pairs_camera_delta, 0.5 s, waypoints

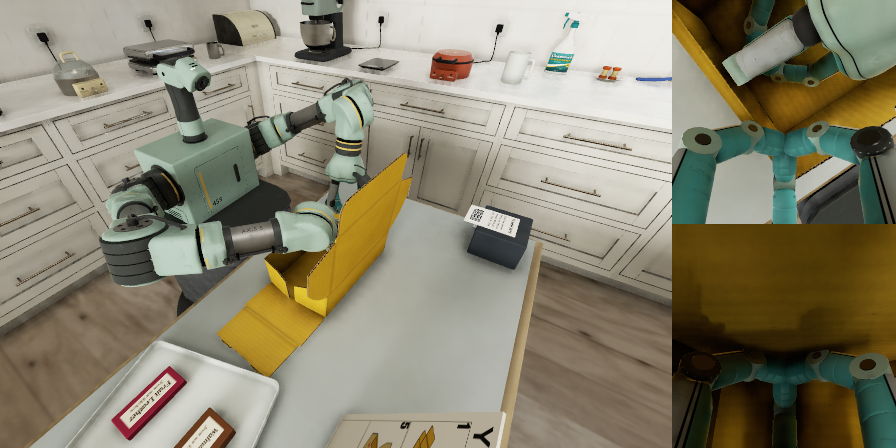R 56 50 767, 43 19 88, -48 -78 40, 0, tips 0 -5 131, 4 5 132, -6 4 132. L 12 -31 759, -10 88 47, -58 33 -74, 0, tips 0 8 133, 6 -3 134, -6 -3 133. Base. Camera 555, -1 -76 -64

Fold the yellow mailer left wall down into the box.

R: position x=+2 y=+7 z=+9 rotation rx=+0.1 ry=+0.0 rz=+0.0 grip=+17 thumb thumb_x=+0 thumb_y=+16 thumb_z=-13 index index_x=-20 index_y=-14 index_z=-23 middle middle_x=+23 middle_y=-14 middle_z=-23 | L: position x=+1 y=+6 z=+4 rotation rx=+0.5 ry=-0.2 rz=+0.2 thumb thumb_x=+0 thumb_y=-3 thumb_z=-2 index index_x=-4 index_y=+3 index_z=-3 middle middle_x=+4 middle_y=+3 middle_z=-2 | base forward=+0 left=+0 turn_left=+0.0
